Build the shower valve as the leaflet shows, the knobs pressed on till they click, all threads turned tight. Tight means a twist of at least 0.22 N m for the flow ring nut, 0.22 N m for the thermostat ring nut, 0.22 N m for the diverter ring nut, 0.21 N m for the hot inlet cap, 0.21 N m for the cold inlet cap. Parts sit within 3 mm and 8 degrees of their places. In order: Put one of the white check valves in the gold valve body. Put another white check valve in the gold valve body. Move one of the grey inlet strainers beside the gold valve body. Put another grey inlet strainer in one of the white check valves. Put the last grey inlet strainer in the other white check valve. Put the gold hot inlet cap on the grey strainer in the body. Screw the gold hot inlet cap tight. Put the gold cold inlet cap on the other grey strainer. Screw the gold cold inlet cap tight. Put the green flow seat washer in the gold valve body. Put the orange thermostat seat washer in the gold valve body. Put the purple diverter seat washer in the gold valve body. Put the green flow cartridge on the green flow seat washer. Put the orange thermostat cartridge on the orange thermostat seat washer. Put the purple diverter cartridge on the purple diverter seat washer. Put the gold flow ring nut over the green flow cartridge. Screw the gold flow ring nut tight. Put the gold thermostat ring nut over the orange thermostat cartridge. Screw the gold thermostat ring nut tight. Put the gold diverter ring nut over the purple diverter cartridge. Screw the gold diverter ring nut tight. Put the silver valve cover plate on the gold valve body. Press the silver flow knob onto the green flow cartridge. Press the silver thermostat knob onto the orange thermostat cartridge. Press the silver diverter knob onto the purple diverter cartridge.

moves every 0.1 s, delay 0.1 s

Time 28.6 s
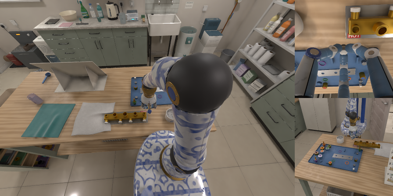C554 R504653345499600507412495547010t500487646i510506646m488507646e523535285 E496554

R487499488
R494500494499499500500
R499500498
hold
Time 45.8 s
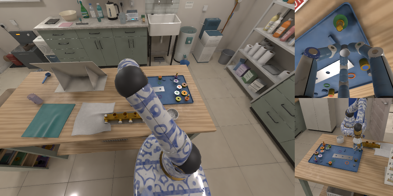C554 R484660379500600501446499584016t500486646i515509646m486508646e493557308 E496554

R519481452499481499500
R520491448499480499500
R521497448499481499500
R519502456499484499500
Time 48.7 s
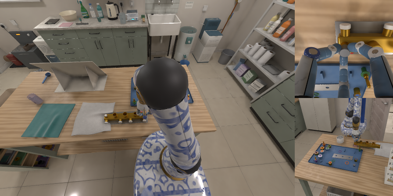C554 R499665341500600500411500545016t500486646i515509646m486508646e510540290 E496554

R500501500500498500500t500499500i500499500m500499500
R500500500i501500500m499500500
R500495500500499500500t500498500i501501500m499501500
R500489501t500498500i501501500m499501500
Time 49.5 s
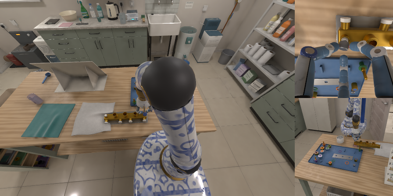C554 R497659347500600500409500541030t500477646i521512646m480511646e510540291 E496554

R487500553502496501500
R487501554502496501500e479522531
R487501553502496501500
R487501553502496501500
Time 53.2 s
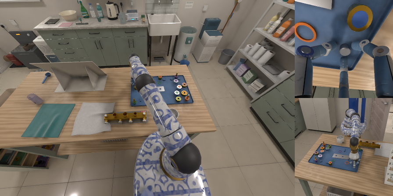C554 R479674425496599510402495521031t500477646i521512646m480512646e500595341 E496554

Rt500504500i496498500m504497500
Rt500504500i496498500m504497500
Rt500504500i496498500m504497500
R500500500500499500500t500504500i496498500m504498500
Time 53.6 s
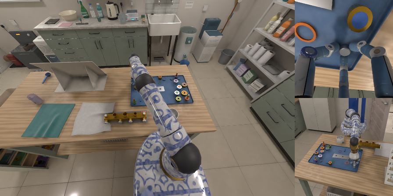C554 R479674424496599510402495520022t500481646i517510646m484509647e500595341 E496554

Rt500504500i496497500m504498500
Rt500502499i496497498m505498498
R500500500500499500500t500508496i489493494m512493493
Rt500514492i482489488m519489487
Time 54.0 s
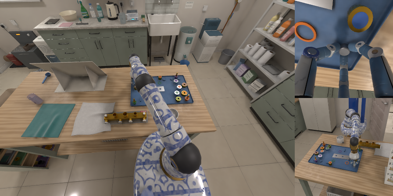C554 R479674425496599509402495519018t500483647i516509647m486508647e500595341 E496554

R500498500t500515492i481489488m519489487
R500493499m518490489
R499486498500501500500
R496478492500502500500
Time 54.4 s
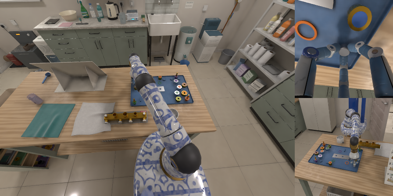C554 R478671424496599510402495519016t500484646i515508646m487507646e500593341 E496554

R491472483500503500500
R484471468500504500500e482461471
R477475455500504500500
R473482447500504499500
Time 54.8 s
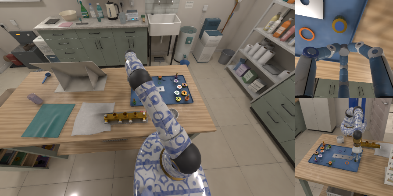C554 R472660411496599511403493524016t500484646i515508646m487507646e494576328 E496554

R473488445499505499500
R472492445499505499500
R472494445499505499500
R471496444499505500500e488482460
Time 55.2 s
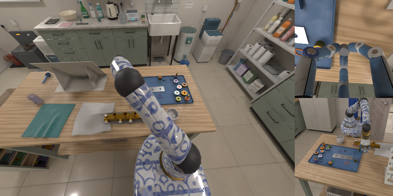C554 R461656390497599511405494530016t500484646i515508646m487507646e489565314 E496554

R471497444499504500500
R472498444499504499500
R472499444499505499500
R472499445499505500500
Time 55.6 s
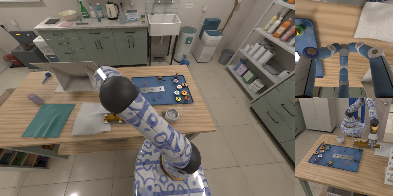C554 R446655362498599511408494538016t500484646i515508646m487507646e484556293 E496554

R472499446499505500500e494495466
R477500454499504499500e493498471
R482500464499503500500e496499479
R488500476499502500500e498499486
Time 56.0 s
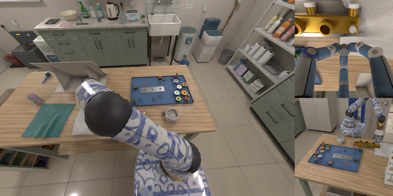C554 R436655343499599511410494543016t500484646i515508646m487507646e483554282 E496554

R492499484
R495500492
hold
Rm517490490
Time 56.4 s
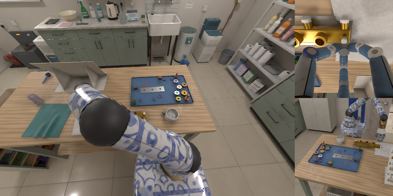C554 R433655337499599510410495544016t500484646i515508646m487507646e482554277 E496554

hold
hold
R500503502497500500500
R500506503494500500500
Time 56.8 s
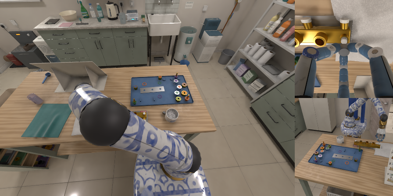C554 R433656338499600508411495544016t500484646i514509646m487507646e481555279 E496554

R500510503493500500500
R500512502495500500500
R501511500
R501507500
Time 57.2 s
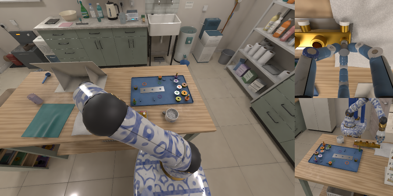C554 R433660338499600501410499545016t500484646i514509646m487507646e480557283 E496554

R500506500
R500506500
R500506500
R500505500
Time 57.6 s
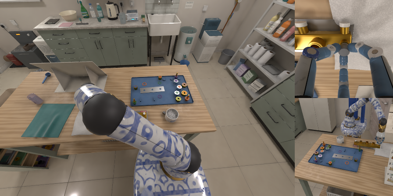C554 R433663338499600501410499545016t500484646i514509646m487507646e479558284 E496554

R500504500
R501503500
hold
hold
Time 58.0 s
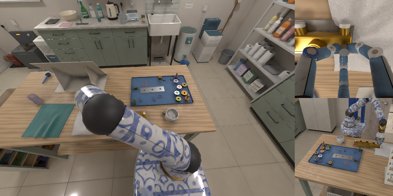C554 R433664338499600501410499545016t500484646i514509646m487507646e478559284 E496554

Rt500511495i486491493m513492493
R500500500500499500500t500504498i495497498m505497498
R500501500500498500500t500499500i501500500m499500500
R500501500500498500500t500499500i501501500m499501500
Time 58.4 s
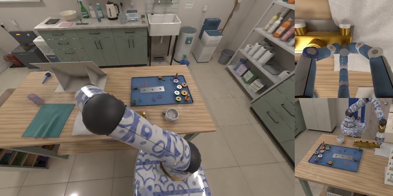C554 R433664338499600501410498543018t500483646i515509646m486507646e478559284 E496554

R501501500500498500500t500498500i501501500m499501500
R501500500t500498500i502501500m499501500
R500498500t500494500i505503500m494503500
R500496500t500494500i507503500m493504500
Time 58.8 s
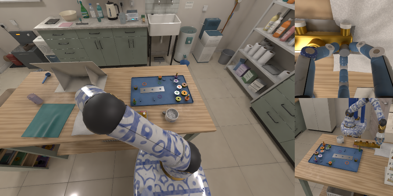C554 R433664338499600501409499541024t500480646i518511646m483509646e478559284 E496554

R500493500t500495500i504502500
R500490500i502501500
R500486500
R501485500500499499500m499501500
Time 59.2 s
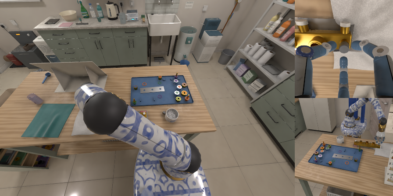C554 R433661338499600501409498541035t500475646i522513646m478512646e480558284 E496554

R506490501499497499500
R513496501499495499500t500499500
R523500502499492498500
R532500504498488497500e511491503
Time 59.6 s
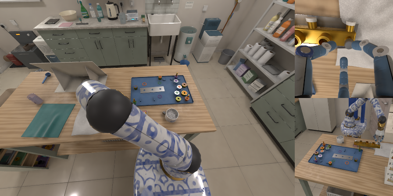C554 R439658339501600500406501534036t500474646i522513646m477513646e484554284 E496554

R544499505496484496500
R553499505495480495500
R558500505495479494500
R558500506495479494500
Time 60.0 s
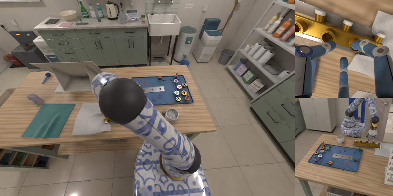C554 R462658340508600495401508506036t500474646i522513646m477513646e493548288 E496554

R557501506494478495500e518492509
R557501506493479496500e517493508
R557501506493479496500
R558501506493479495500
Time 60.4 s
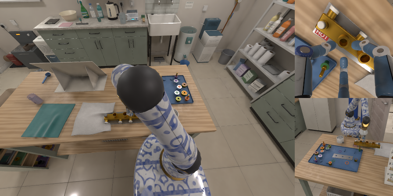C554 R487658343516598489405512472036t500474646i522513646m477513646e502544292 E496554

R558502506492479495500
R558503506491479496500
R557506506491479497500e510501513
R555508505492480497500e507503514
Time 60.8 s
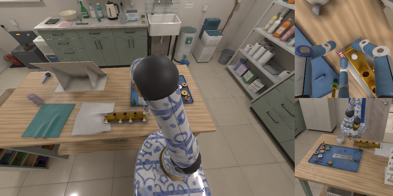C554 R510659344524596484417511445036t500474646i522513646m477513646e507543296 E496554

R546510504493483497500e505504516
R535512504494487498500e501506517
R521514503495491499500
R510512501497494499500
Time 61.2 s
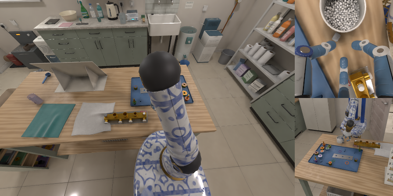C554 R528664346530593479432506427036t500474646i522513646m477513646e510545303 E496554

R504507500
R501502500
hold
hold
Rt500493501i497498501m503498501
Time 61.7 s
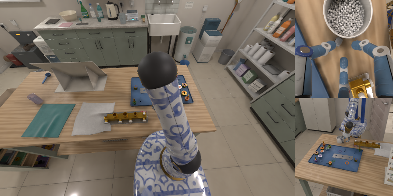C554 R530667346531593479435505424036t500474646i522513646m477513646e509547306 E496554

hold
Rt500493501
Rt500494500i497498501m503498501
Ri497498501m503498501
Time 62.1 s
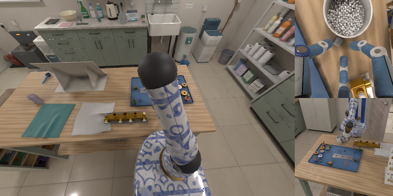C554 R530667346531593479435505424037t500466647i520511647m480511647e509547306 E496554

Rm503498501
Ri497498501m503498501
Ri497498501m503499501
Ri497498500m504498500
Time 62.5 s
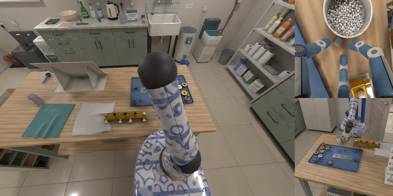C554 R530667346531593479435505424035t500463647i517510649m483509649e509547306 E496554

Ri495497499m505498499
Ri495497499m505497499
Ri495497498m505497498
R500501500i495497498m505497498
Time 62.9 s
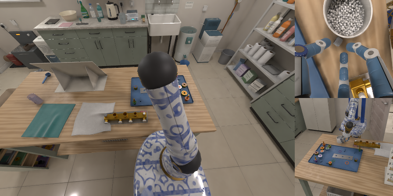C554 R530667346531593479435505424026t500463647i511506648m489506648e509547306 E496554

R501504499500499500500
R502508498m503498499
R502512498
R503515498
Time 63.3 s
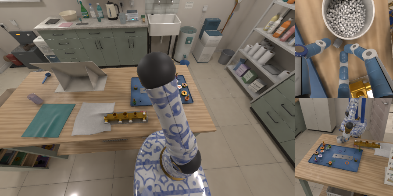C554 R530670345532593479436505424020t500463647i508504647m493504647e508548308 E496554

R503513498
R502509498i499500500
R501505499
R501503499500499500500
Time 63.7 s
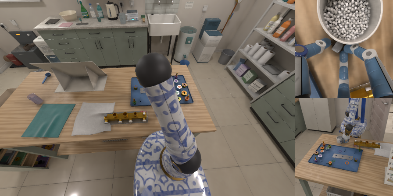C554 R531675344532593479436505424020t500463647i508504647m493504647e507550311 E496554

hold
R500501500
hold
hold
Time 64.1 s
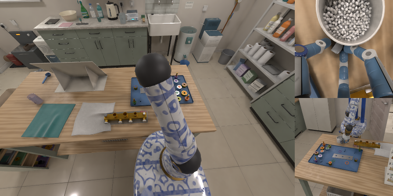C554 R531675344532593479436505423020t500463647i508504647m493504647e507551311 E496554

Rt500506501i497498498m503498498
Rt500504502
Rt500504502
Rt500504501i497499498m503499498
Rt500504501
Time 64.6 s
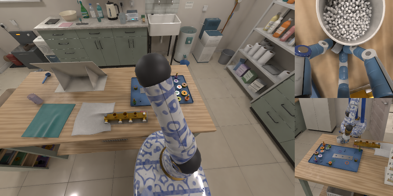C554 R531675344532593480436505423016t500467649i507503646m493503646e506551311 E496554

Rt500505501
Rt500505501
Rt500506500
Rt500508499
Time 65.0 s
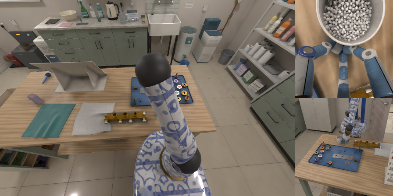C554 R531675344532593480436505423011t500473650i507502645m494502645e506551311 E496554

Rt500509499
Rt500509498
Rt500509498
Rt500509497i495497497
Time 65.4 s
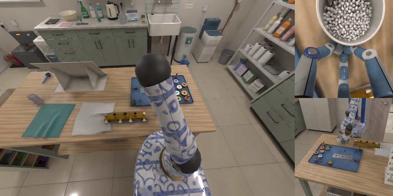C554 R531675344532593480436505423008t500480650i507504646m494504646e506551311 E496554

R499498501i494495496
R498496501m505495497
R496493502i495494496m505494496
R495490503m505493496
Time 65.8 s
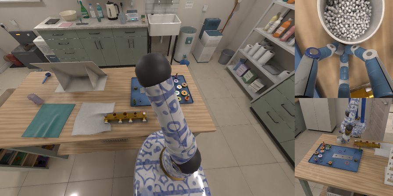C554 R531674345532593480436505423007t500482649i506505646m494505646e507550310 E496554

R497489502
R500489501500501500500
R503487508503505501500
R506485517506510503500
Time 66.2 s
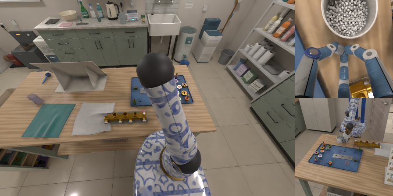C554 R530669346531593480435505424007t500482649i506505646m494504646e509547308 E496554

R511488528508515505500e510498503
R515493538510518506500
R516498542511520506500
R516500542510520507500
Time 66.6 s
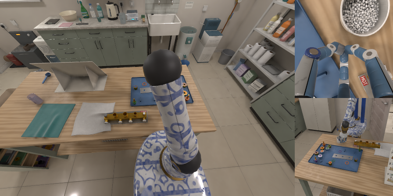C554 R534665358522597485421509440007t500482649i506505646m494504646e513547310 E496554

R516501543509520508500
R515504541509520508500
R513507534508518507500
R510509525506514506500
